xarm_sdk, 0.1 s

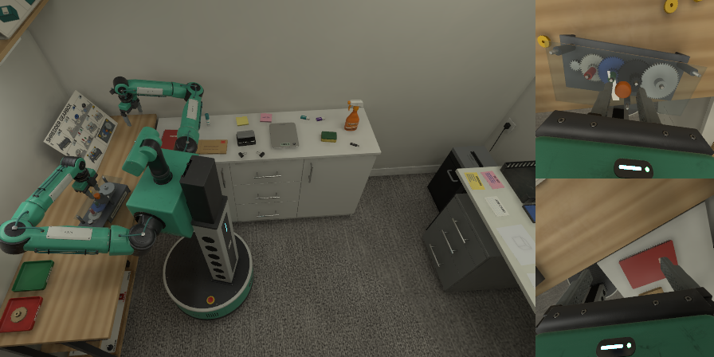R 457 -462 215, 1 0 -100, -8 -100 0, 110. L 446 27 164, 1 0 -100, -2 -100 0, 39. Base. Camera -552 720 1406, 13 -60 -79, -98 -20 0
right.set_servo_cartesian([456.7, -462.3, 214.7, -179.9, -0.3, -4.4])
right.set_gripper_position(850)
left.set_servo_cartesian([445.9, 26.6, 163.7, -179.9, -0.3, -1.1])
left.set_gripper_position(299)
base.move(0.0, 0.0, 0.0)

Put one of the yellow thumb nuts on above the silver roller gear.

right.set_servo_cartesian([457.0, -462.8, 214.3, -179.9, -0.3, -4.4])
left.set_servo_cartesian([480.5, 0.9, 182.0, -179.8, -0.3, -9.6])
left.set_gripper_position(276)
base.move(-0.1, -0.1, 0.0)
